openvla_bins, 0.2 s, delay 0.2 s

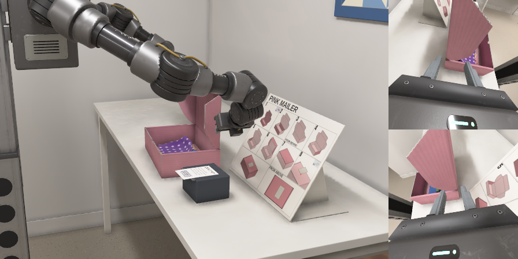R 98 -1 1579, -25 26 93, 95 -10 28, 36. L -32 -126 1986, 23 75 -62, -96 9 -25, 55. Base. Camera 1412, 1 -96 -29

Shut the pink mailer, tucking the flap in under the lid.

128 128 128 128 128 128 83 128 128 128 128 128 128 126 128 128 128
